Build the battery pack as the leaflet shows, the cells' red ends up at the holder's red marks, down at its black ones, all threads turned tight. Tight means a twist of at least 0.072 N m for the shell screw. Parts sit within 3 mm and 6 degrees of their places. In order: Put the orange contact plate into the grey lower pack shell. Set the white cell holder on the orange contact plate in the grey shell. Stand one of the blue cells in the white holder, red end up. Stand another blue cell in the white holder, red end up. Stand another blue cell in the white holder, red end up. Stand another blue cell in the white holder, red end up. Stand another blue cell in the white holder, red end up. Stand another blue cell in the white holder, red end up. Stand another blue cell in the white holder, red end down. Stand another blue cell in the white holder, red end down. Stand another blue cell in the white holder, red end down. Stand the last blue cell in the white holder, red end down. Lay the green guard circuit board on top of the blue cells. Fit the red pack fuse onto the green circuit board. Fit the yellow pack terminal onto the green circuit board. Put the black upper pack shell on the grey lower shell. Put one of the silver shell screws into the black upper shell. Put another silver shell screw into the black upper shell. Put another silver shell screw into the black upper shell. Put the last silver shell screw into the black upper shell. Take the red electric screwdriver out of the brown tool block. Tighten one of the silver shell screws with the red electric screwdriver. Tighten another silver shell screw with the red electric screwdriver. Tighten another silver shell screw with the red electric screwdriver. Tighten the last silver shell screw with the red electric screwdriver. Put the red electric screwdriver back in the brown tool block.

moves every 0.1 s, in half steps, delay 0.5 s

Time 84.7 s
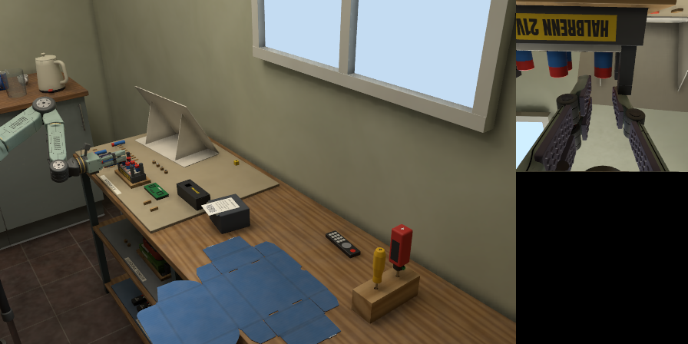C527 R353721720582501557443501582023e269685761

R481480548440490492503
R478498561425488488500
R475504566416486486500e404586543
R473508565417482488500
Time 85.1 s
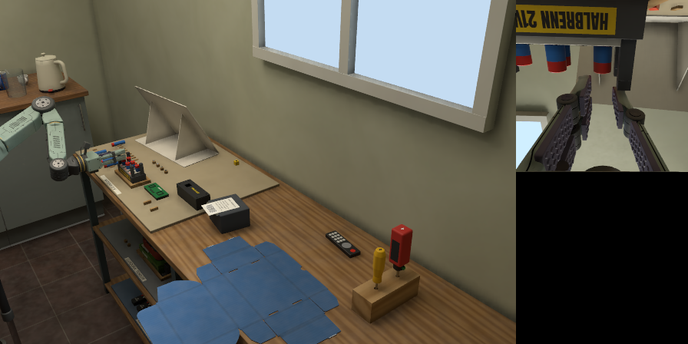C527 R353718720582502557443503582023e268685761

R473510565418478488500
R473512567423468489500
R473512567426458492503
R473512567429452495500
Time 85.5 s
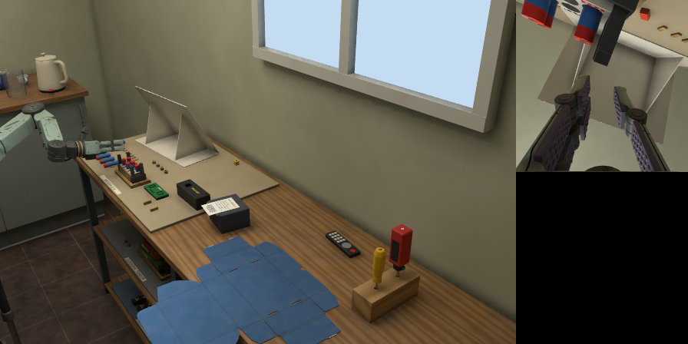C527 R349715730579523558439541567026e253693769

R473514565431448497500e492518500
R473514565431446497500e482482502
R473510565435444498500e469460508
R471510565436442500500e465452507
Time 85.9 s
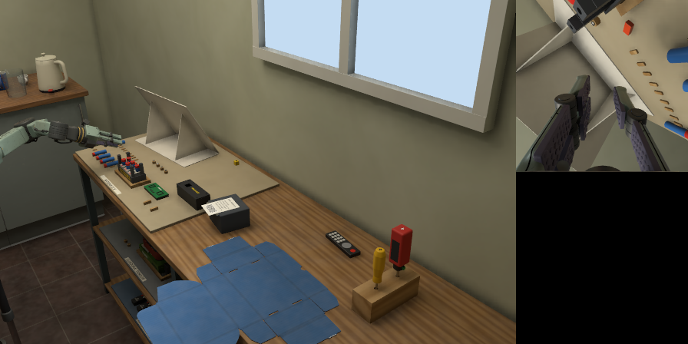C527 R343717744571548551436574520026e238712773

R471510565436438502500e472460505
R471510565439436503500e480462503
R473512565441434504500
R473510565449432509500
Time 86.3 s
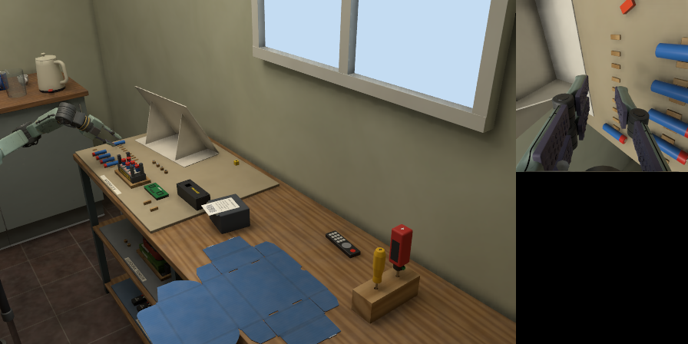C527 R338720757555571544442570459029e236717773

R472512563456428515500
R472512563464424521500
R472514563469422522500e491374490
R475516556472430521500e486352485
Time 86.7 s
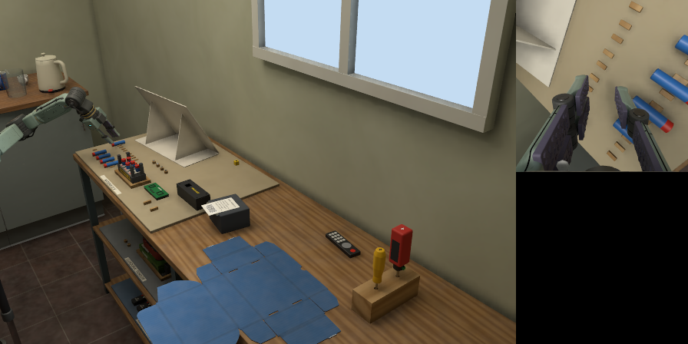C527 R332722771537588529472540413029e230709774

R471514557478434520500e502406485
R483526539483454513500e519480495
R492534525490474509500
R494520510497488503500
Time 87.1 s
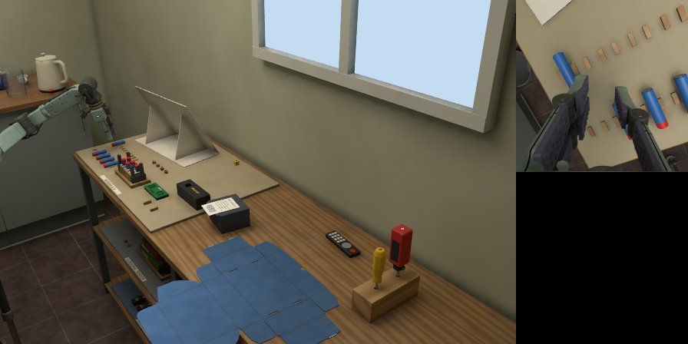C527 R326724784516598513520510402029e235707774

hold
R500500500500500500500
hold
hold
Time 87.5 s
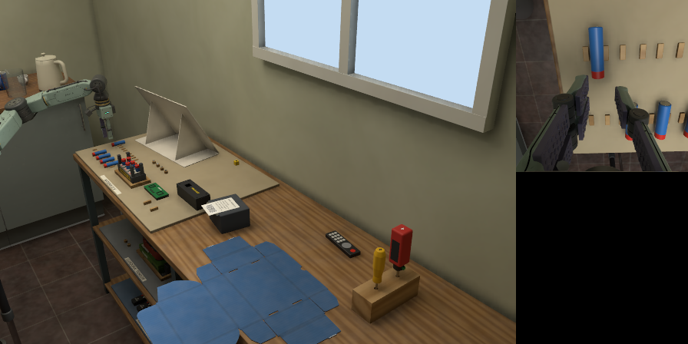C527 R322729793501600501555500417029e235688772

R502522501502502500500
R503542503
R502548501500502500500
R502536501
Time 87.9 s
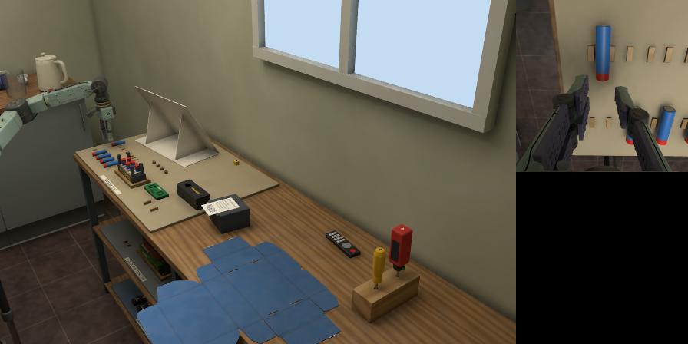C527 R321730794500600500558500419029e236689772

R500520500
hold
hold
R500498500500500500481
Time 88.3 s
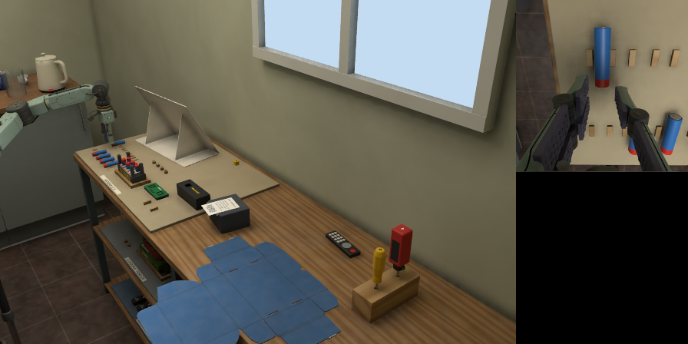C527 R321736794500600500557500418029e235692772

hold
hold
hold
hold
hold
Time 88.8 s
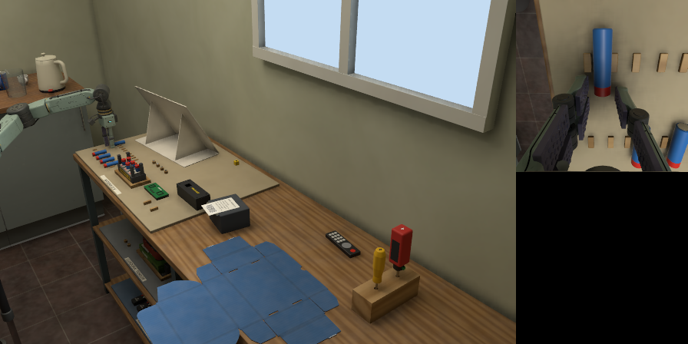C527 R322740794500600500557500418029e235695773

hold
hold
R501474498502504500500
R506448490503510497500e499470494
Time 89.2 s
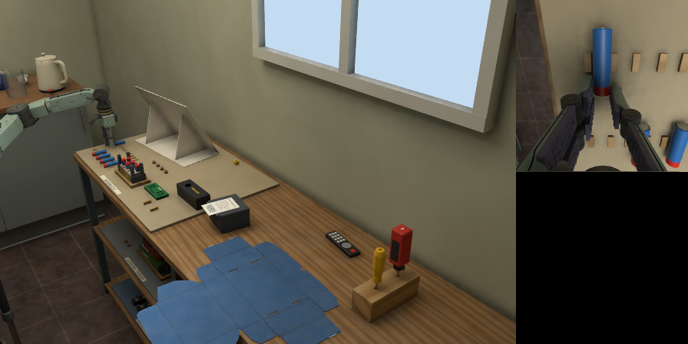C527 R322740794500600500557500418017e235695773

R514434467512530491500e488464495
R526438446521552484500e476472496
R532444432530570478500e467480498
R537450425531576476500e469490500
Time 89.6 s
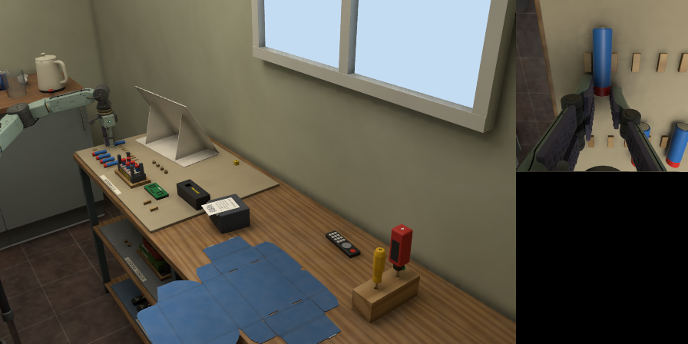C527 R322739794500600500557500418017e235695773

R538452422534578479500e473496501
R536458423537574482500e481492499
R538458422546574486500
R536458423553570491500
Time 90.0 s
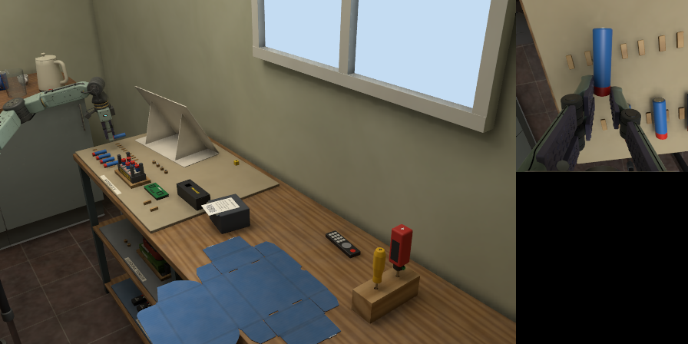C527 R325727787509599510534506406017e233689772

R538460420557564496500
R537464418561562497500e519456485
R538468420564558500500e525452483
R538474420566556502500e541478490
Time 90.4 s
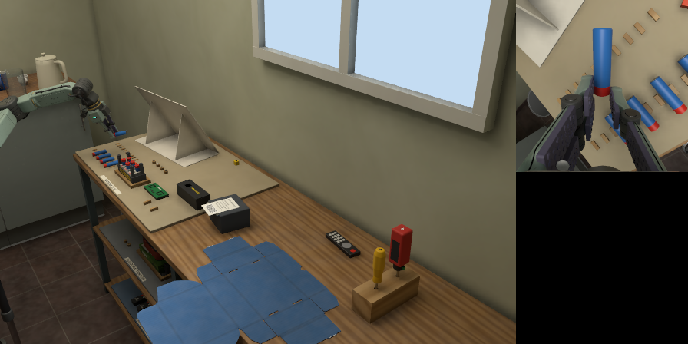C527 R333717771533591524482531407017e228686772

R539478418567554504500e556498494
R541484416569552503500e562502493
R539486416571550505500e567504489
R540490412576548506500e575510487
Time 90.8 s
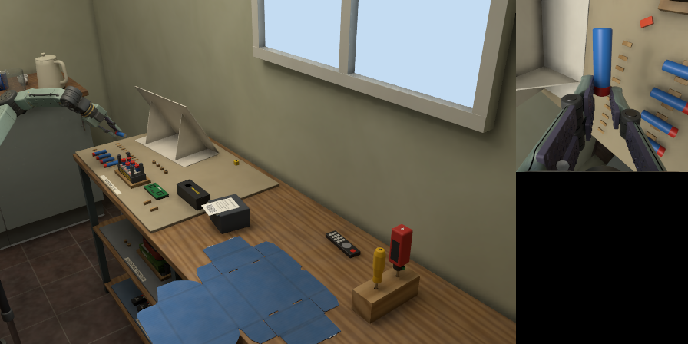C527 R341709754550576541447565445017e230679769

R538494414576538508500e588494472
R540498414581530509500e603486458
R540498412585522511500e616488444
R538500414583516512500e614482430
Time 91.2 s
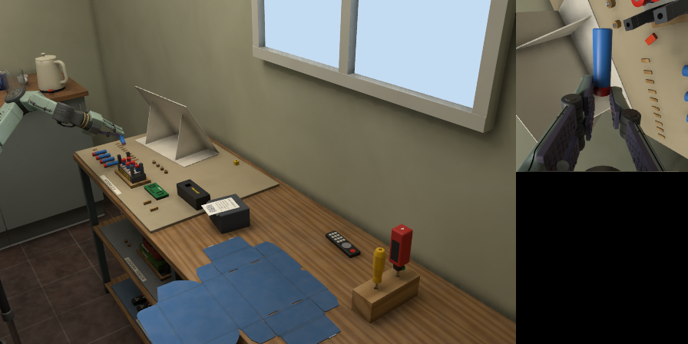C527 R349705737566554551435576505017e241676767

R534502421577512511500e602488429
R530506431568510510500e584502440
R520520450549508506500e560522460
R513528470530504505500e539520476
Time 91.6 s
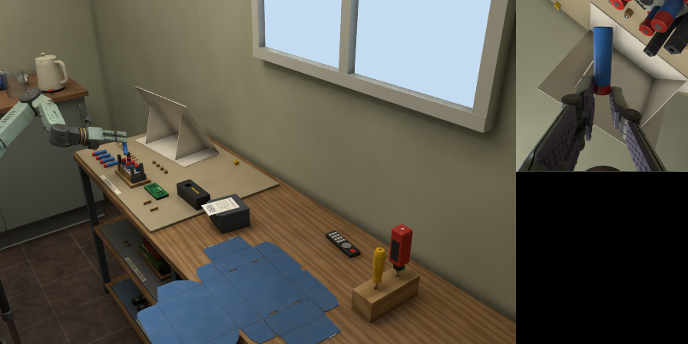C527 R358704719578529556438552559017e259675762

R505520488513502503500
hold
hold
R500500500
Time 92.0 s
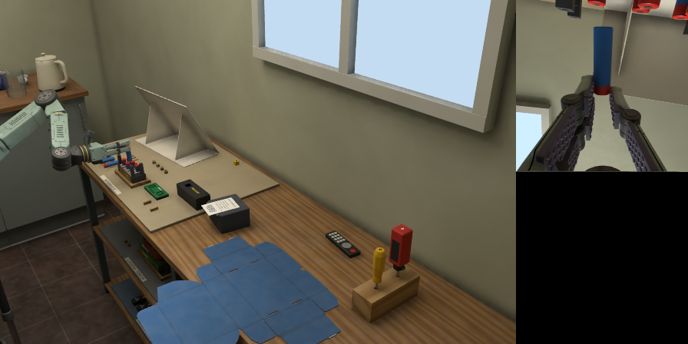C527 R365705704581504558442508581017e280674749

R500504500
R500518500498500499500
R500532502495500497500
R500536502
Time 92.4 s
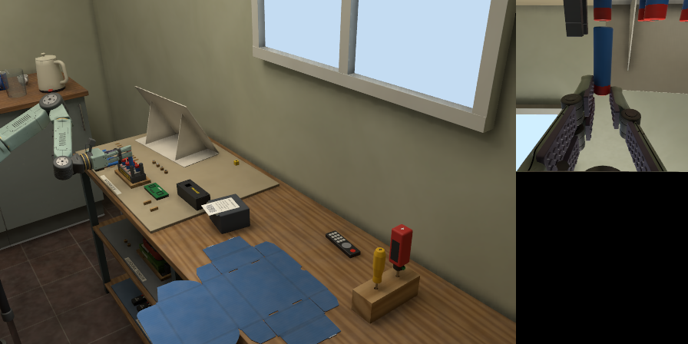C527 R366708701582500557443500582017e286676745

R500532502
R500526500
R500518500
R500510500
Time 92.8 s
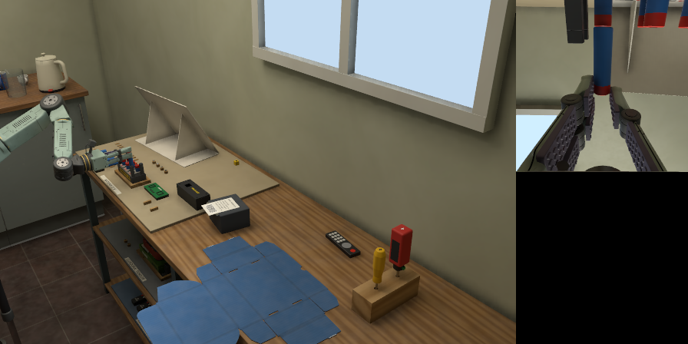C527 R366711701582501557443501582017e286677746

hold
hold
hold
R500502500
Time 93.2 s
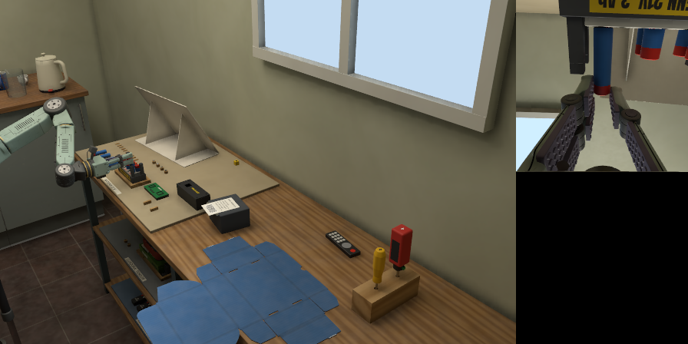C527 R366717701582500557443503582017e288682745

R500504500500500500510
R500504500500500500506
hold
hold
hold
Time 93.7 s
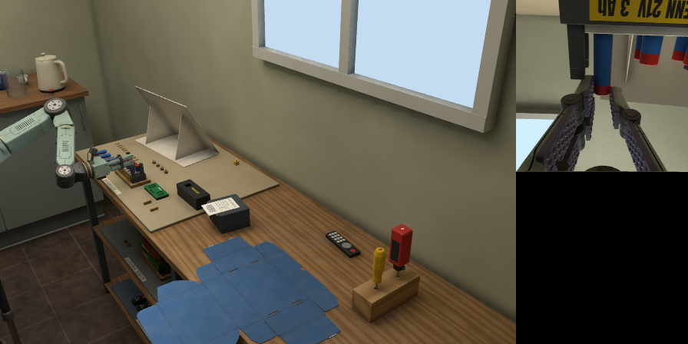C527 R366718701582501557443503582017e288682745

hold
hold
hold
hold
hold
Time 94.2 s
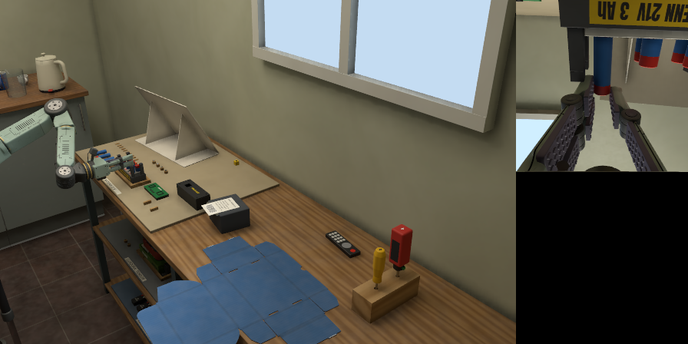C527 R366718701582501557443503582017e289683745

R499474504497500505500
R493448514493500512503
R481442540483500529500
R471454559472500544504
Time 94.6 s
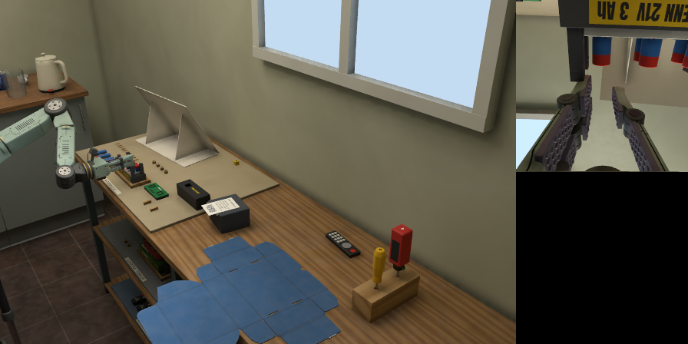C527 R366718701582501557443503582023e289683745

R469468564468500545500
R471478555471500542500
R469490557470500545500
R466498562465500550503
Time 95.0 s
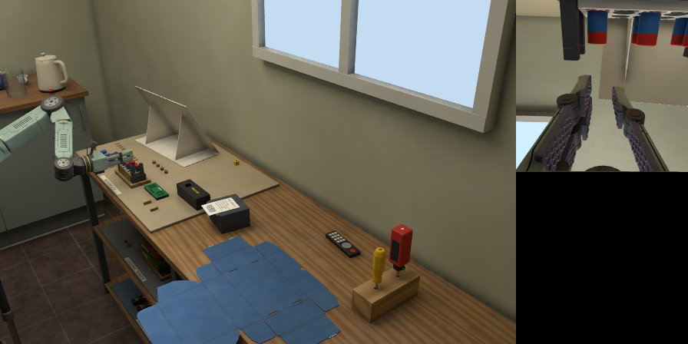C527 R365712703582508557443502582025e285680747

R462508569462500555500e444518531
R461518567461500557500e460518522
R463526565462500555500
R467532556467502550500
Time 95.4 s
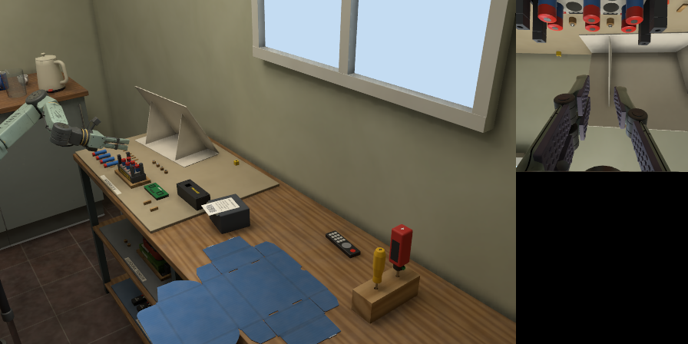C527 R359705715573544551442501582027e266677759

R468538551469502547500
R469546549470500545500e500508502
R471562551470500545500e498494499
R470578551472500546500e500492498
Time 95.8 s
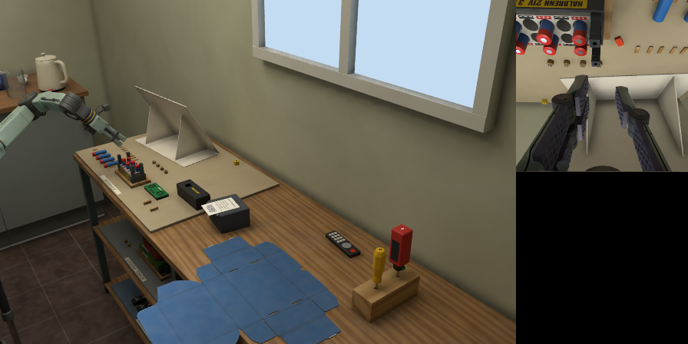C527 R351707729549581534442501581030e255680765

R478576536481500532500e502506501
R490564517491498515500e501516504
R497536505
R498512500500500500500
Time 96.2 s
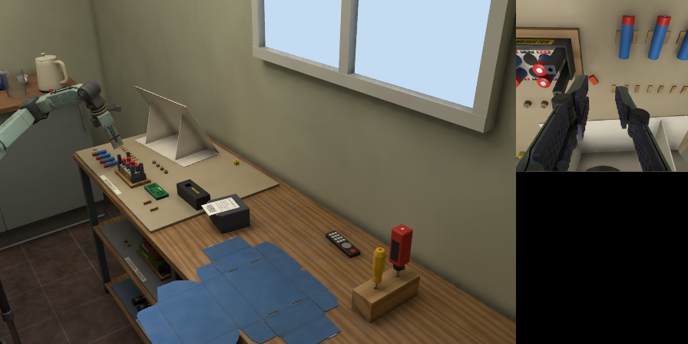C527 R344716740519597512442501582030e254685767

R500500500
hold
R502504500
R502520500
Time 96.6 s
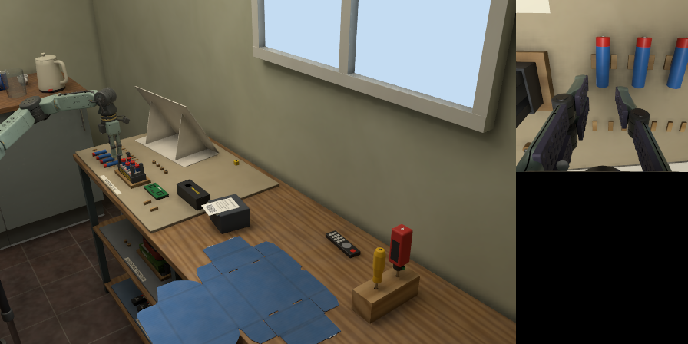C527 R340730746500600500442500581030e254686767

R500540500
R500544500
R500536500
R500518500e500500500
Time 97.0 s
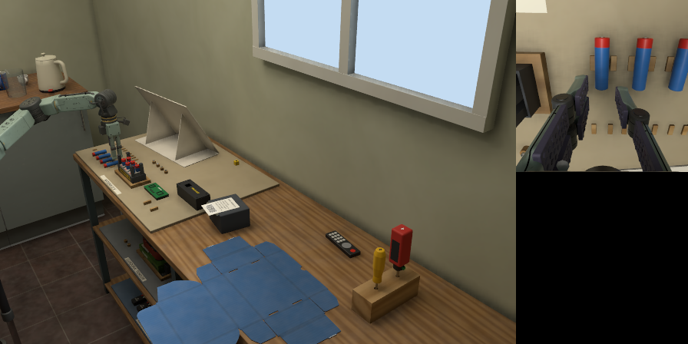C527 R340731747500600500442500581030e254687768

Re500498500
R500500500
R500502500500500500480
hold
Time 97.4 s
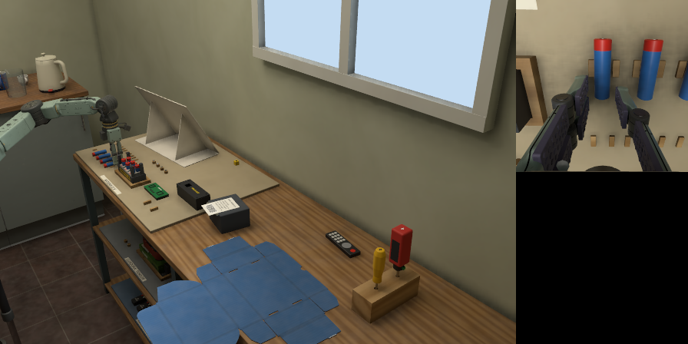C527 R340738746500600500442500581030e254691768

hold
hold
hold
hold
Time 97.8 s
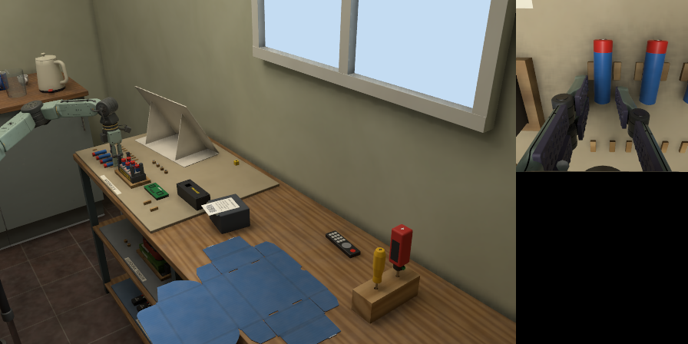C527 R340740746500600500442500581030e253691769

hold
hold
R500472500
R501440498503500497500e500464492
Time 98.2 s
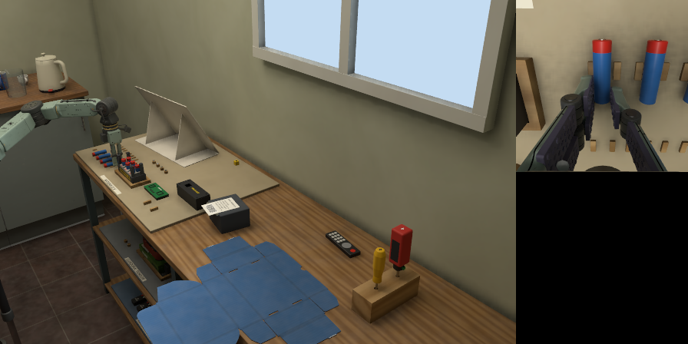C527 R340739746500600500442501581017e253691769

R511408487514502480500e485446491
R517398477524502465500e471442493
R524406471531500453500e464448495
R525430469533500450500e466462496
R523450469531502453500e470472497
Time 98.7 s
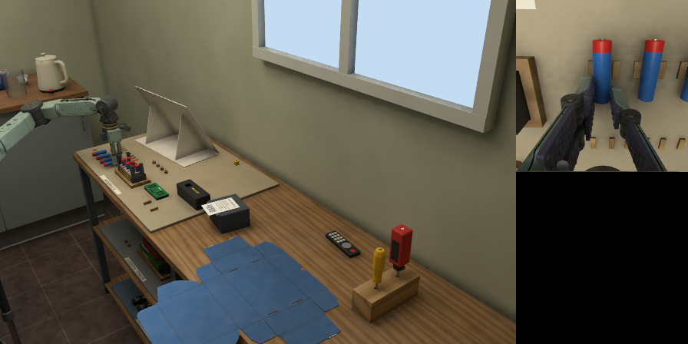C527 R340736746501600500442500581017e253691769

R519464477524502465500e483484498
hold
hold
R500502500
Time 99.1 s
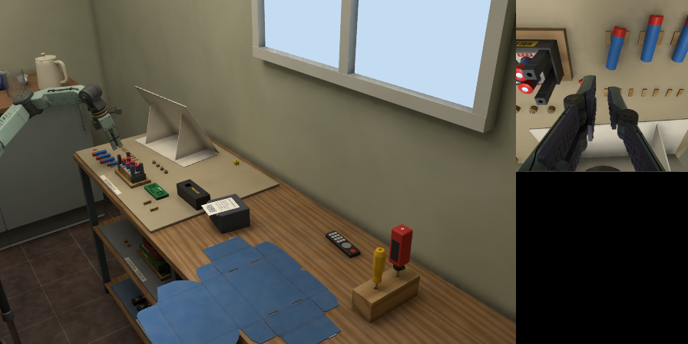C527 R344717742526595518442500582010e249679767

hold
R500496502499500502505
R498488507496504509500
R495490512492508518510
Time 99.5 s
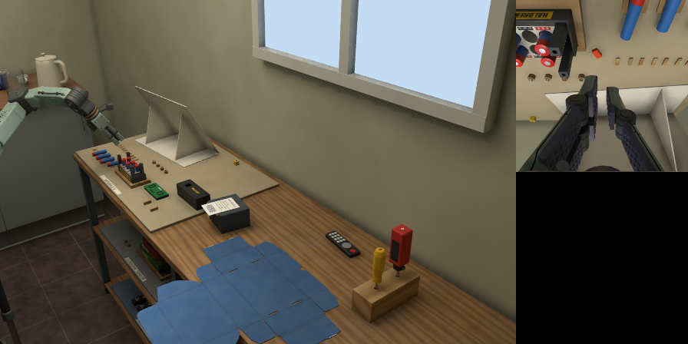C527 R347711738544585530443500582010e245676766

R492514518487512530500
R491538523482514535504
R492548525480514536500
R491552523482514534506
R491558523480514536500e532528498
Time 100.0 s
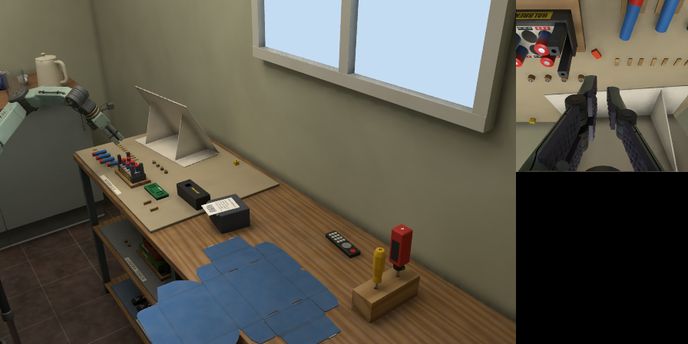C527 R347710739542586529444499583014e245675766

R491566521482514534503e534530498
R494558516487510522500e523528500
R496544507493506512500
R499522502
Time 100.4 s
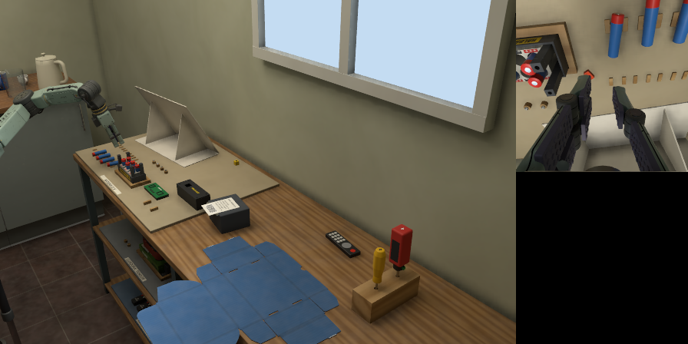C527 R345716743522596515452498588024e250679766

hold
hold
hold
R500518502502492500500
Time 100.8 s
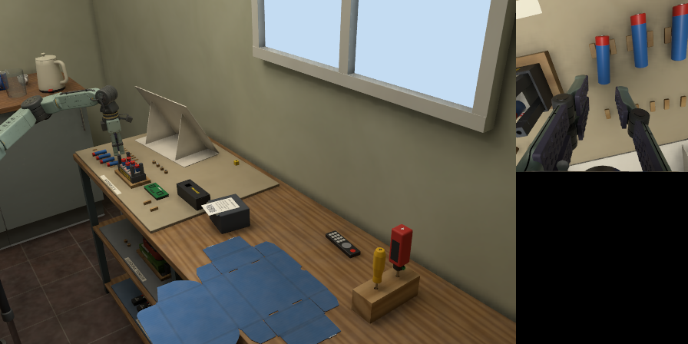C527 R344728747502600501461500592030e256686766

R502538501502486500500
R502548501500488500500
R500538500
R500520500
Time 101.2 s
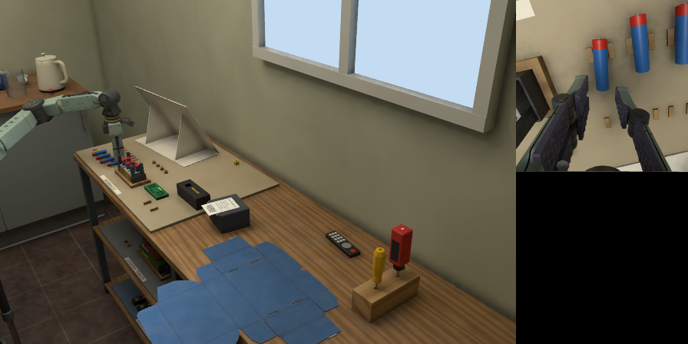C527 R344731747500600500462500592030e257687767

hold
hold
R500500500500500500480
hold
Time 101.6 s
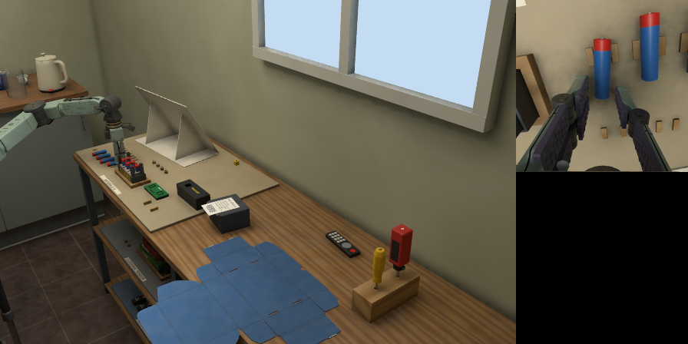C527 R344738748500600500456500590030e257691767

hold
hold
hold
hold
hold
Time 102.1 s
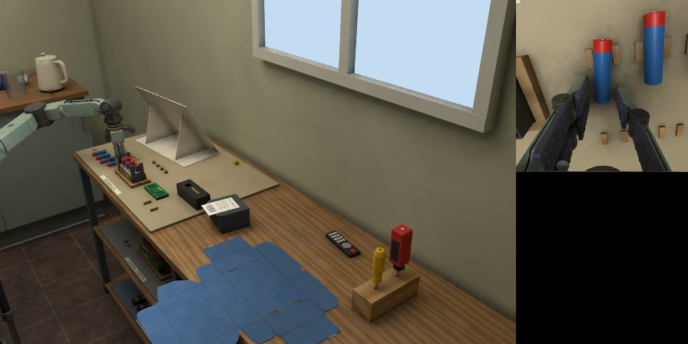C527 R344740747500600500455500590030e257692768

hold
R500470500e497478497
R501438498503500495500e494460493
R507406488514498480500e480448495
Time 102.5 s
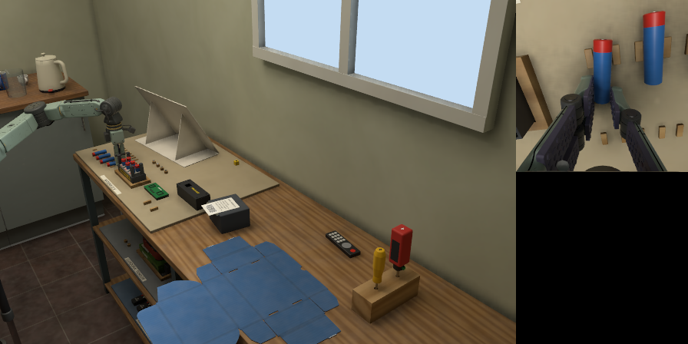C527 R344740747500600500455500590017e257692768

R515398476524496463500e466446496
R519410470529494453500e460446496
R521428468531494451500
R519446468529496453500
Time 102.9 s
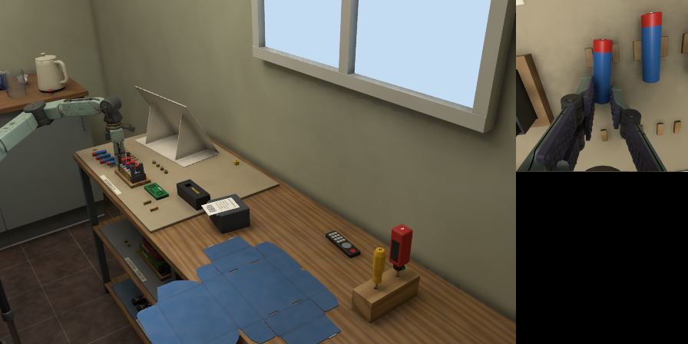C527 R344736748500600500455500590017e257691768

R519456468528496454500e483498504
R520460466530496449500e495512505
R526462463533494442500e502504501
R526468456534494440500
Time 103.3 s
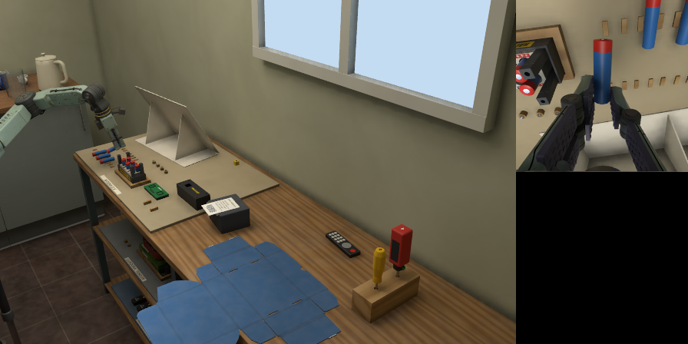C527 R347717743526595518452496588017e251680766

R526476454535496442500
R524488457530498447500e546524495
R523498459525498452500e559540496
R521508462526498454500e566532485
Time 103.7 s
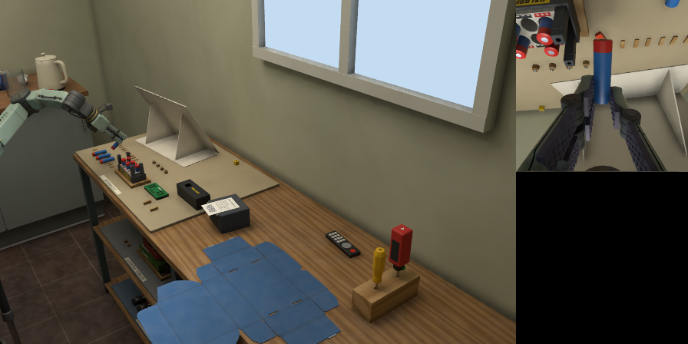C527 R352707736556574539447495585017e247677767

R522514457527498452500
R517526463521500462500
R511532479513500476500
R504524491507500488500
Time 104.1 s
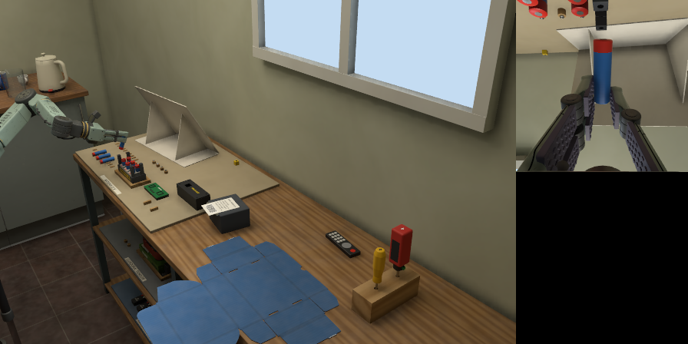C527 R357703727576536553444497583017e252677765

hold
hold
hold
hold
